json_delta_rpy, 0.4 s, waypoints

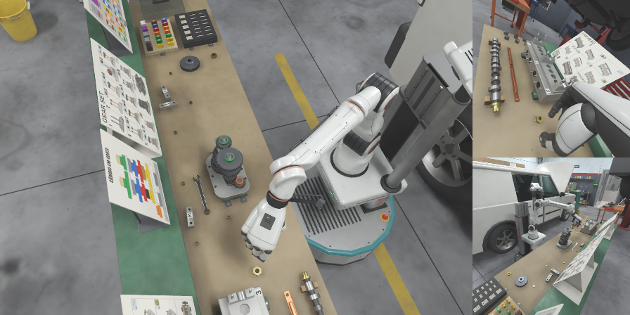R 588 336 947, -2 0 -100, 71 71 -1, 23, tips 21 35 177, 21 97 178, 9 62 105, -14 57 94, -30 56 85. Base. Camera 790 641 2060, -15 -50 -85, -96 28 1

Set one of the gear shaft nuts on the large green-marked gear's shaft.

{"arm": {"position": {"x": -0.4, "y": 22.0, "z": -42.6}, "rotation": {"roll": 0.0, "pitch": -0.7, "yaw": 2.1}, "thumb": {"thumb_x": 0.2, "thumb_y": 0.2, "thumb_z": 0.5}, "index": {"index_x": 0.1, "index_y": -0.2, "index_z": 0.0}, "middle": {"middle_x": -0.1, "middle_y": 0.2, "middle_z": 0.3}, "ring": {"ring_x": 0.0, "ring_y": 0.1, "ring_z": 0.1}, "little": {"little_x": 0.6, "little_y": -0.3, "little_z": -0.8}}, "base": {"forward": 0.0, "left": 0.1, "turn_left": 0.0}}
